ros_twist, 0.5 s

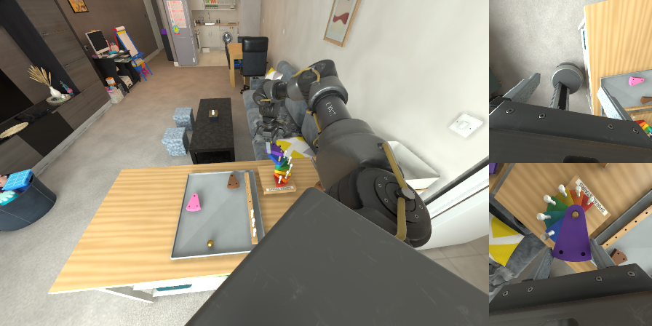R 475 -625 214, -17 -5 -98, -32 95 1, 67. L 450 299 429, 0 0 -100, 44 -90 0, 110. Base. Head -45 45. Camera 108 -58 754, 50 -50 -71, -71 -71 0

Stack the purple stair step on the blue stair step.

right_twist: {linear: {x: 0.001, y: 0.000, z: -0.059}, angular: {x: -0.01, y: -0.01, z: 0.00}}
right_gripper: {position: 0.051}
left_twist: {linear: {x: 0.000, y: 0.000, z: 0.000}, angular: {x: 0.00, y: 0.00, z: 0.00}}
left_gripper: {position: 0.110}
cmd_vel: {linear: {x: 0.000, y: 0.000}, angular: {z: 0.000}}
head: {pan: 0.00, tilt: 0.00}
